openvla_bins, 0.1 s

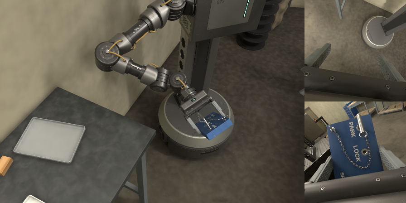R 219 82 1084, 54 76 -37, -83 56 -5, 100. L 558 -78 1057, -43 44 79, 34 -73 59, 110. Camera 1047, 0 -64 -77

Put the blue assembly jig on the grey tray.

110 133 124 135 135 136 208 128 128 128 128 128 128 255
